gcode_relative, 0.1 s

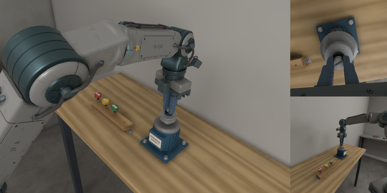R 286 -498 1030, 1 -1 -100, -89 -46 -1, 16. Base. Camera -243 -315 1437, 82 -16 -55, -15 -99 5

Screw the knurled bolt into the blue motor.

G91 G1 X-0.1 Y-0.3 Z0.3 A0.0 B0.1 C-12.5 S0.0
